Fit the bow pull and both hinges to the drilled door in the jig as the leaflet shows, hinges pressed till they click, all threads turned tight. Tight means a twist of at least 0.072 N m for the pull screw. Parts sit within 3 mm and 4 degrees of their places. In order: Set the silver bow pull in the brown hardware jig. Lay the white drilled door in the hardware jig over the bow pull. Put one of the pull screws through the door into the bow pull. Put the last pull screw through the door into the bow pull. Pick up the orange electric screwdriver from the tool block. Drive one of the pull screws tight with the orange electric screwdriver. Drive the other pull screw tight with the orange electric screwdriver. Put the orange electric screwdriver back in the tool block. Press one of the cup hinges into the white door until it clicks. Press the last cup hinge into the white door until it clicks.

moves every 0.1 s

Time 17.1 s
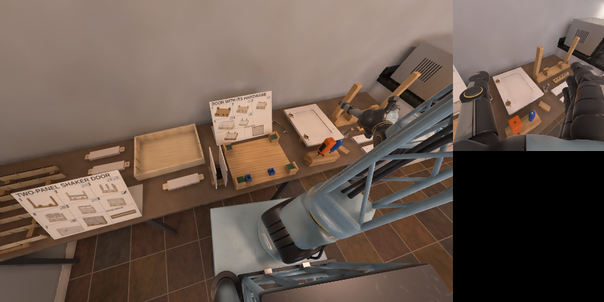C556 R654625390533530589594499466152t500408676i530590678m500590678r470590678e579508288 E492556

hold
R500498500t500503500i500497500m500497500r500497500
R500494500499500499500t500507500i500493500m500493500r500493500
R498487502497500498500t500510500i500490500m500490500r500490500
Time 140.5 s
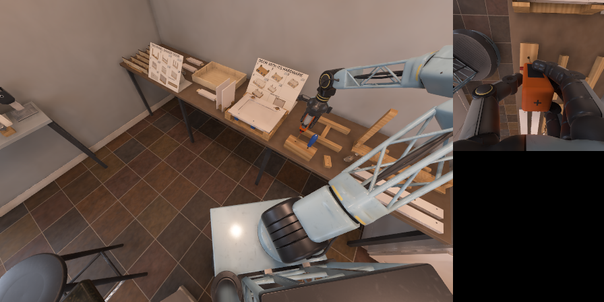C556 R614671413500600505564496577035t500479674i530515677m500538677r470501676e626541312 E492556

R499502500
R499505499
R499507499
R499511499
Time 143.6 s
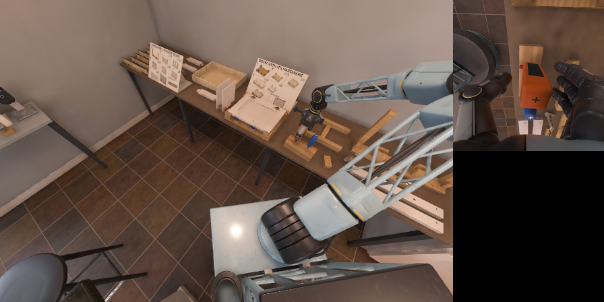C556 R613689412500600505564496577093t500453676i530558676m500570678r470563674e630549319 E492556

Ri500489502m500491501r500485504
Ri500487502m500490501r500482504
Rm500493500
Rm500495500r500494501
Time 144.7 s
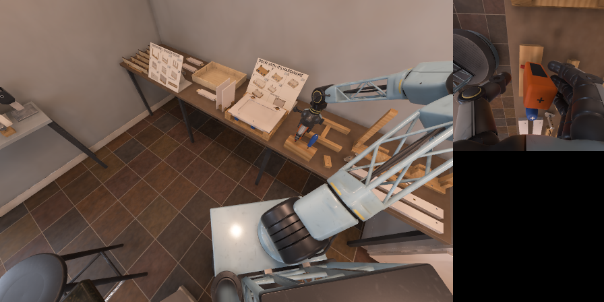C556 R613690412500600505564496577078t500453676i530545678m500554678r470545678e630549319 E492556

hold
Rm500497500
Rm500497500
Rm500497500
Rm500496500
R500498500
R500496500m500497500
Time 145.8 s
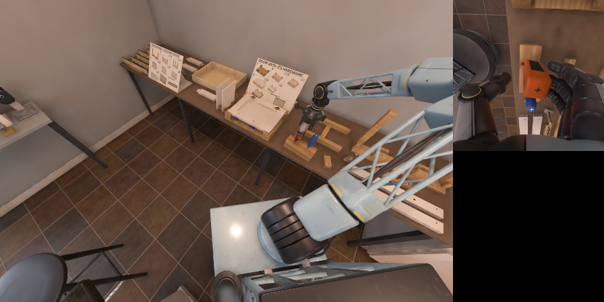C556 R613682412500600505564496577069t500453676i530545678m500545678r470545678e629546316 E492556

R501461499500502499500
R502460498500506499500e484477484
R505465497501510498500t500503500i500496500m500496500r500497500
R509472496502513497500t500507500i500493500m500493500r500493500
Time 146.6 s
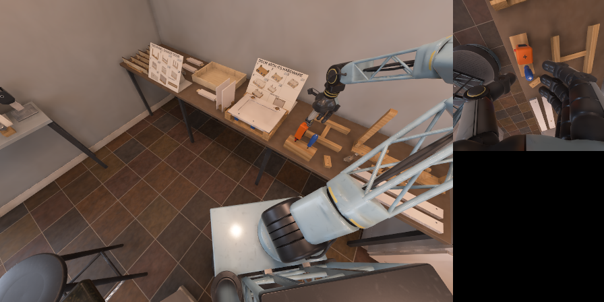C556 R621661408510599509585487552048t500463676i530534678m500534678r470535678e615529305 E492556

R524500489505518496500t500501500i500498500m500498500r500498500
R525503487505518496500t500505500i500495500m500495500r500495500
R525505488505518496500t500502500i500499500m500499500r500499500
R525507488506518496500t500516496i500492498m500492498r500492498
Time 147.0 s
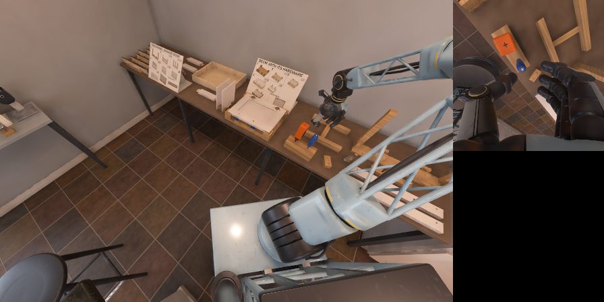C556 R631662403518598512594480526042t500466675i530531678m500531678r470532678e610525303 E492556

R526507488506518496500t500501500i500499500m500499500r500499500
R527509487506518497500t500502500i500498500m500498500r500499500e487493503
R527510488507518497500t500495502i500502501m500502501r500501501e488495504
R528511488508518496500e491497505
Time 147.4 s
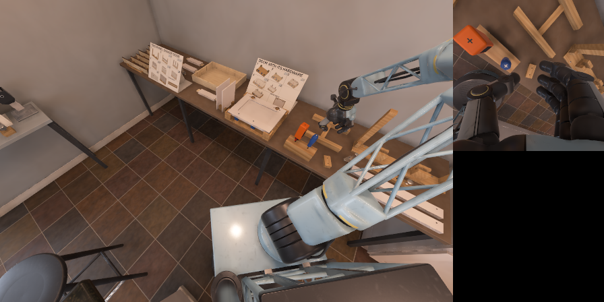C556 R643665398526596515597474499035t500471675i530529678m500529678r470529678e606523303 E492556

R528512487508518496500e493498507
R528514487508518497500
R528515488508517497500
R528516488509517497500
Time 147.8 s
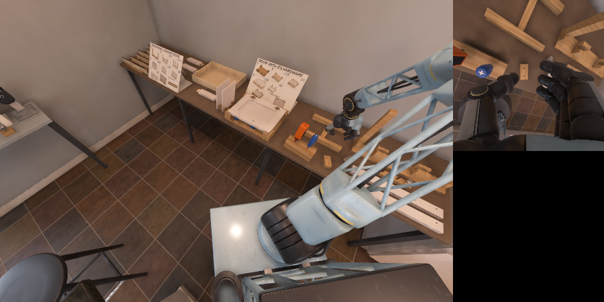C556 R655671393534592518592472471037t500469676i530530678m500529678r470529678e604523307 E492556

R528516489509517497500
R527517489509516497500
R526517490509515497500
R523516491508514498500e500507517
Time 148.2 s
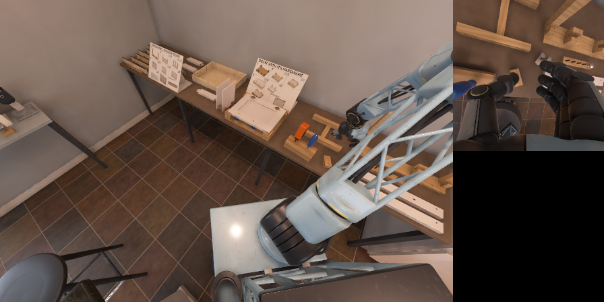C556 R666678388541589521581475447037t500469676i530530678m500529678r470529678e603525314 E492556

R522515492508513498500e510510508
R523516492508512498500e522513499
R523518492509512498500e528516495
R524519493510514498500e533519493
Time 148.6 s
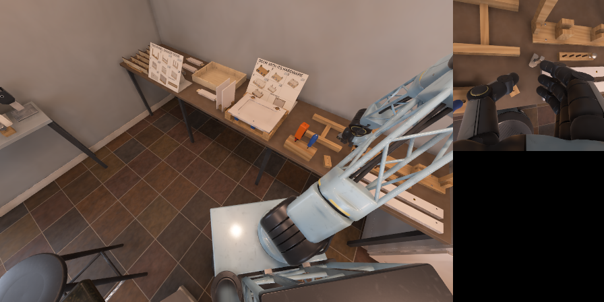C556 R676685385547585522569480431037t500469676i530530678m500529678r470529678e610530315 E492556

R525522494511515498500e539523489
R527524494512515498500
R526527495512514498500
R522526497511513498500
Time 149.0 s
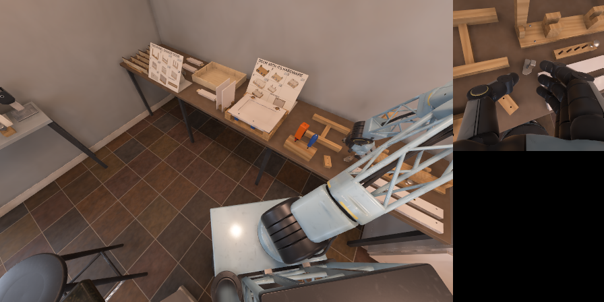C556 R685694383553581524554489417037t500469676i530530678m500529678r470529678e626540310 E492556

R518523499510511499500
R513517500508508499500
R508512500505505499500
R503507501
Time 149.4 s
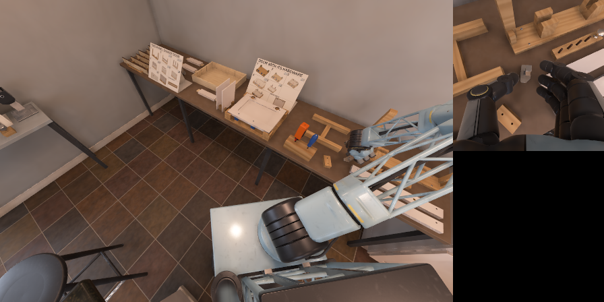C556 R692703382558577526541499409037t500469676i530530678m500529678r470529678e636550307 E492556

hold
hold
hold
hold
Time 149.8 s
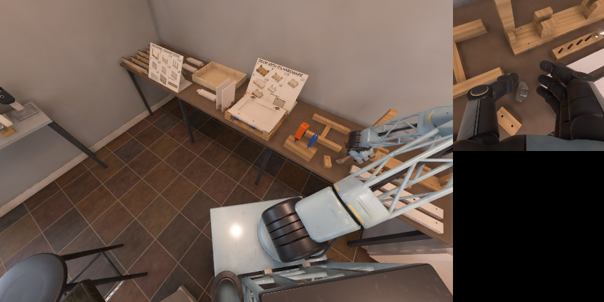C556 R693703382559577526541500409037t500469676i530530678m500529678r470529678e637551307 E492556

hold
hold
R496496499500502500500
R491493498500503500500
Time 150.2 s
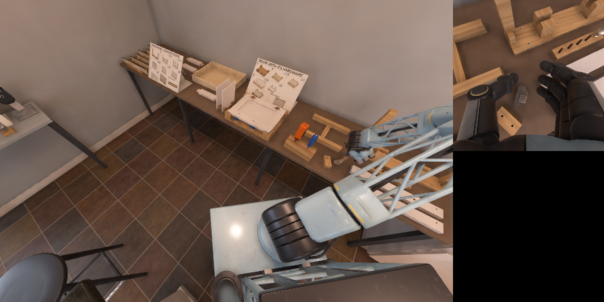C556 R692703382559577525540500408037t500469676i530530678m500529678r470529678e637550307 E492556

R481491496500505500500
R473493494500507501500
R470498495500508500500e491495508
R472505495500508500500
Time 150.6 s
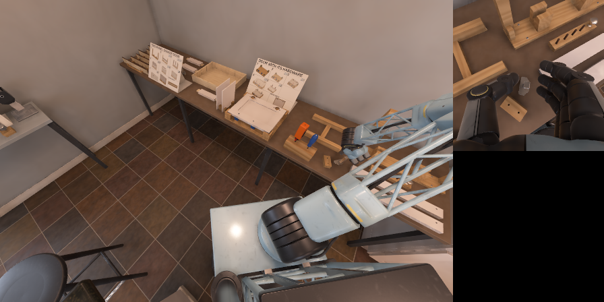C556 R683700380561577521532500405037t500469676i530530678m500529678r470529678e633546309 E492556

R481509496500507500500
R490509498
hold
R499502500500501500500
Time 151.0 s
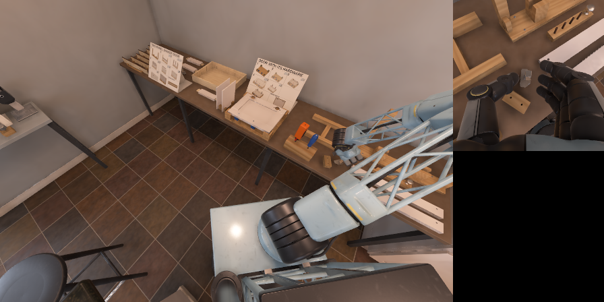C556 R677703379562577517526500403037t500469676i530530678m500529678r470529678e633548312 E492556

hold
hold
hold
R500503500
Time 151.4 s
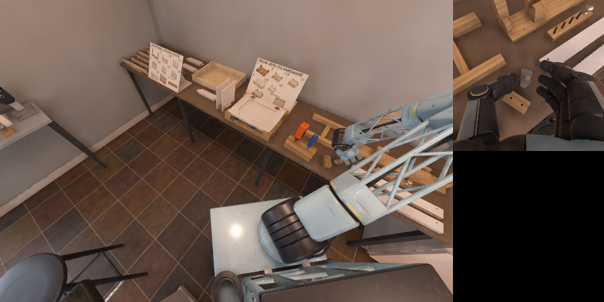C556 R677703379562577517525500403037t500469676i530530678m500529678r470529678e633549312 E492556

R500507501500501500500
R501513501499502500500
R503518501499503499500t500501500i500499500m500499500r500499500
R505521501t500504500i500495500m500496500r500496500
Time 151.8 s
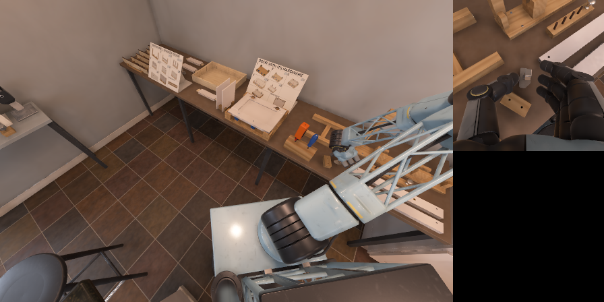C556 R678709379563576514522499403037t500469676i530529678m500529678r470529678e635553315 E492556

R506521502500502500500t500508498i500496499m500496499r500497499
R507518502t500501500i500499500m500499500r500499500
R506514502t500501500i500499500m500498500r500498500e510515502
R505509501t500508498i500495499m500495499r500495499
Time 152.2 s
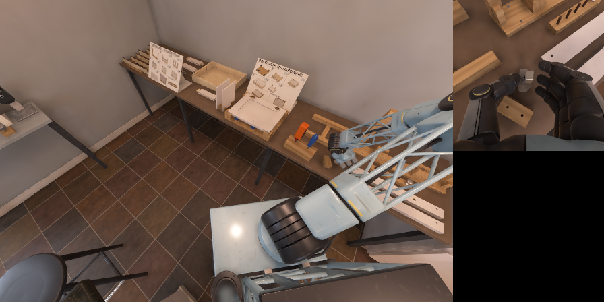C556 R681716380563577513521499402030t500473675i530526678m500526678r470526678e640560318 E492556

R503505500t500500501i500500501m500500501r500500501
Rt500502500i500499500m500499500r500499500
Rt500496502i500501501m500501501r500501501
Rt500500501i500499500m500499500r500499500
R500500500t500504500i500495500m500495500r500496500
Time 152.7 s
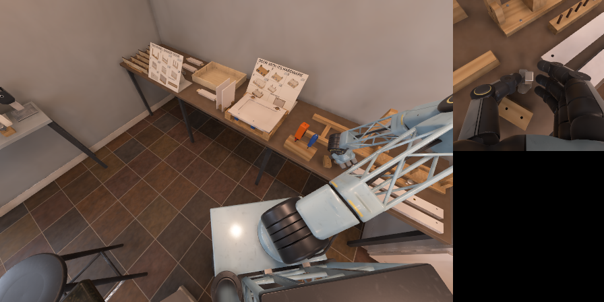C556 R681717381563577513521499402027t500474676i530525678m500525678r470525678e641561318 E492556

Rt500505500r500495500
Rt500505500i500495500m500495500r500495500
Rt500505500i500495500m500495500r500495500
Rt500505500i500495500m500495500r500495500
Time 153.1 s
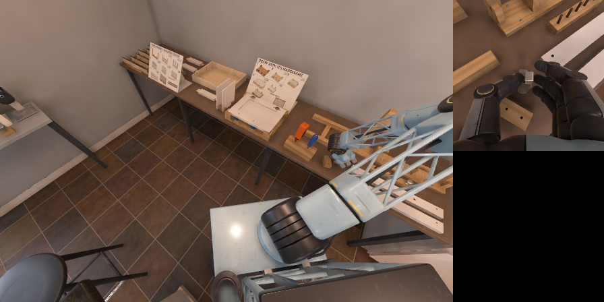C556 R681717380563577513521499402016t500480676i530519678m500519678r470519678e641562318 E492556

Rt500505500i500495500m500495500r500495500
Rt500499500i500495500m500500499r500495500
Rt500499500i500495500r500495500
Ri500495500m500500499r500495500
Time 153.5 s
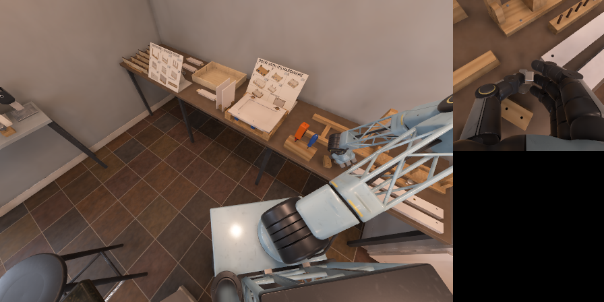C556 R681717380563577513521499402014t500480676i530513678m500518678r470513678e641562318 E492556

Ri500495500r500495500
Ri500495500m500501500r500495500
Rt500507498i500498499m500498500r500498499
Rt500519492i500493496m500491497r500493496
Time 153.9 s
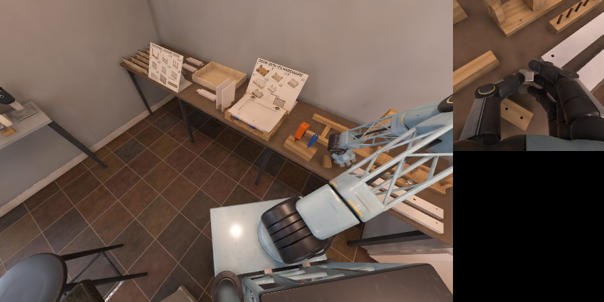C556 R681717380563577513521499402014t500481676i530508678m500519678r470508678e641562318 E492556

Rt500529485i500488493m500484494r500488493
Rt500528484i500487493m500481492r500488493
R500499500t500525486i500490496m500476491r500491496
R500497500t500522488i500495499m500473489r500496499
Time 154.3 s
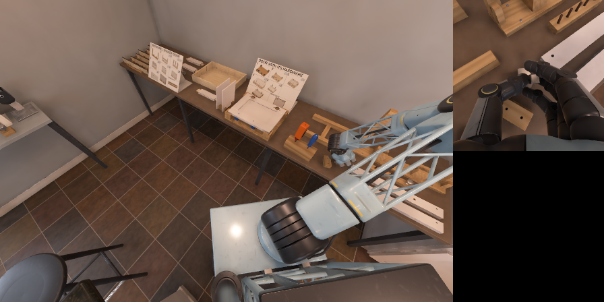C556 R681717380563577513521499402009t500490673i530500673m500522678r470496671e641562318 E492556

R500494500t500520490i500498500m500473490r500500501
R500489500t500515493i500500501m500476491r500503502
R500484500t500513494r500504502
R499481499m500477491
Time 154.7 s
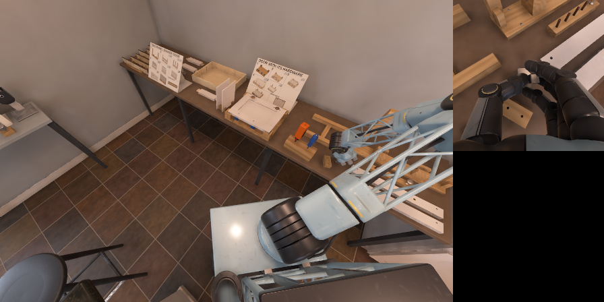C556 R682713381563577513521499402009t500489673i530501675m500522679r470497672e639558317 E492556

R499482499t500517491i500498498m500475490r500500501
R500487500t500520490i500496498m500473490r500498499
R501492501t500522488i500495498m500472489r500496498
R500496500i500496499m500471488
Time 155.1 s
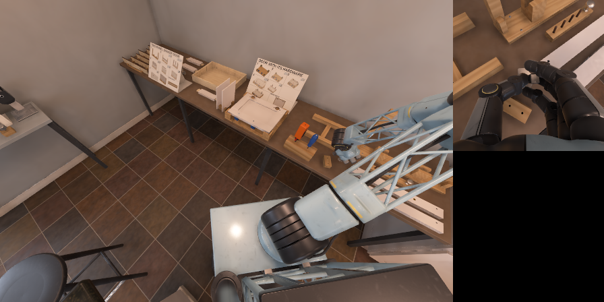C556 R682707380563577513521499402009t500490673i530500674m500522679r470496672e635553316 E492556

Rt500523488i500495499m500470488r500497499
Ri500495498
hold
R500499500m500468487r500499500
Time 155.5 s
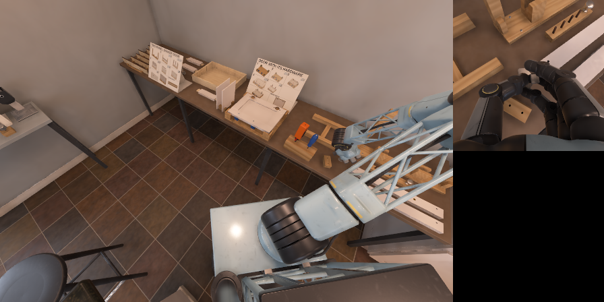C556 R681707380563577513521499402009t500490673i530500675m500523679r470493671e635553315 E492556

R499496501500498500500
R497491503499496500500
R494484508498491500500
R490478514497487501500e487481493
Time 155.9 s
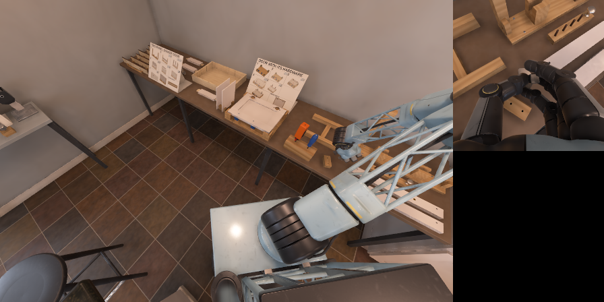C556 R681705381562577515525498403009t500490674i530500675m500522679r470493671e633550315 E492556

R485476520496484501500
R481476525496482501500
R476478531496481501500m500467486r500499500
R475480534496480501500
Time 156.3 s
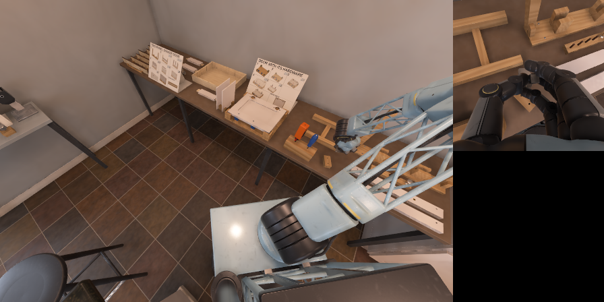C556 R673694392556579526550493414009t500490674i530500675m500522679r470493671e625541314 E492556

R473483536496480501500
R473485537497480501500e484491508
R472487539497481501500e485493510
R472488539497481501500
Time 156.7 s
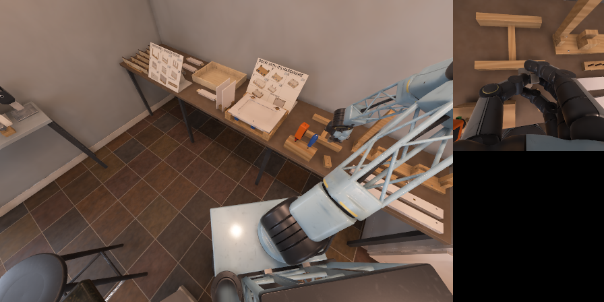C556 R662688408546581536572490432009t500490674i530500675m500522679r470492671e618537319 E492556

R470489541497480501500
R470490541498480501500i500496499m500466485
R471492541498480500500
R472493540499481500500
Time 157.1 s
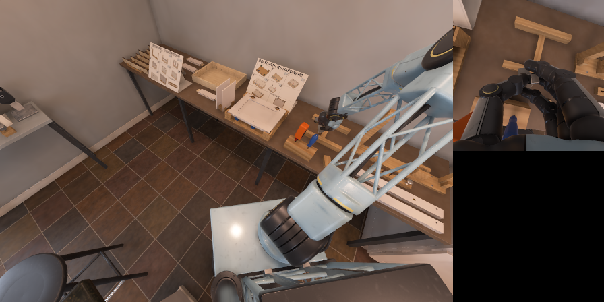C556 R649685426533583545589488455009t500490674i530501675m500522679r470492671e609535327 E492556

R475494534499484501500e482500518
R480495526499487501500e488501514
R484496523500489500500e497504508
R484497523500489500500e513509500
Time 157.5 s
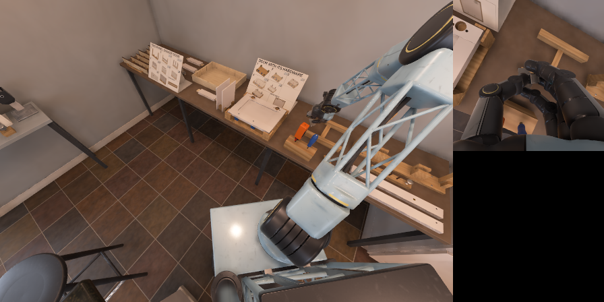C556 R641683437524584549595488473009t500490674i530501675m500522679r470492671e604536333 E492556

R485498522500489501500
R485498522500488501500
R483499524500487501500t500522489m500465484
R479500530500485501500
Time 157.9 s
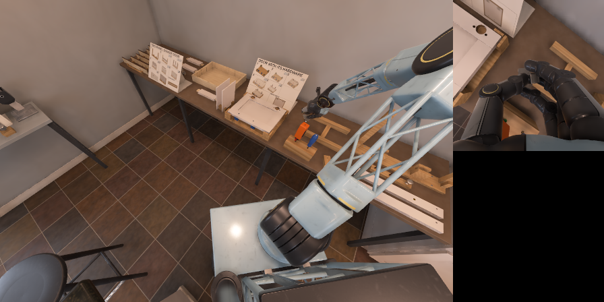C556 R633682448514584552599489491009t500490674i530500675m500522679r470492671e616543330 E492556

R476500534501483501500
R475501536501482501500
R474501537502481502500
R475503536502481502500
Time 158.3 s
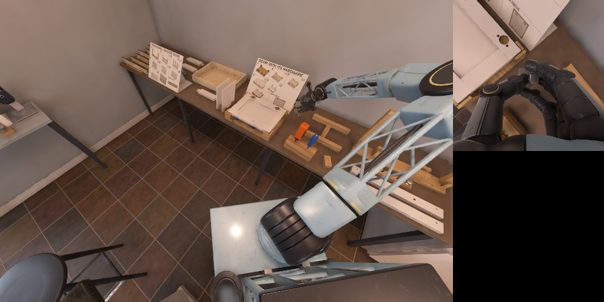C556 R623682463500584554598490516009t500490674i530500675m500522679r470492671e633560330 E492556

R476505535502481502500
R475506535503481502500t500523488i500497499m500465483r500499499
R476507534503481502500
R479510532504481502500
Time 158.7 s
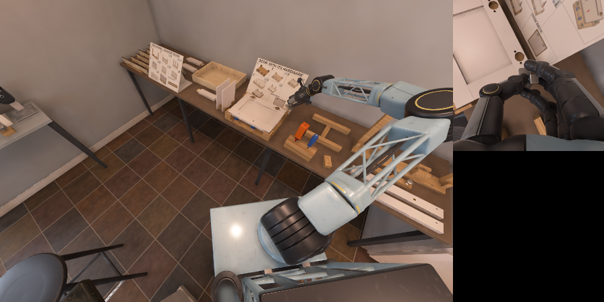C556 R613684478483582554591492542009t500490674i530500676m500522679r470491671e644585335 E492556

R479512531504481503500e508559520
R481515528504482503500e503557520
R483517524504483502500
R488519518504485502500
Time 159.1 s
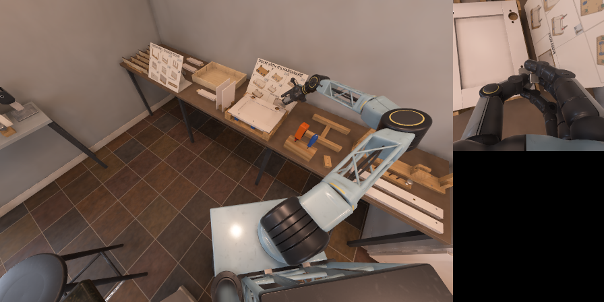C556 R605690490466579551577492564009t500490674i530500676m500522679r470491670e646609344 E492556

R491517512504488502500i500497499m500464482
R495513507503492501500
R497508503502495501500
R499504501
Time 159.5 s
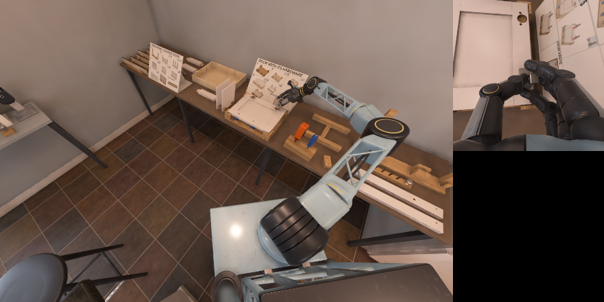C556 R602696493457576549568491573009t500490674i530500676m500522679r470491670e645622347 E492556

hold
R500499500501500500500
hold
hold
